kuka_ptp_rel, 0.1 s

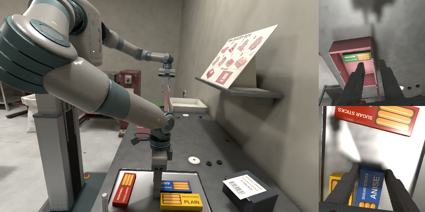R joints 43 64 -81 99 62 -61 43, 460 -442 19, 0 0 -100, 3 100 0, 56. L joints 66 57 -77 108 94 -70 -47, 543 237 248, -4 -42 -91, 100 -6 -2, 30. Torso joints 878. Base. Camera 418 -889 461, 7 96 -28, 100 -6 6

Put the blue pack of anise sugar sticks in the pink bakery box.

R: GRIP(50.9)
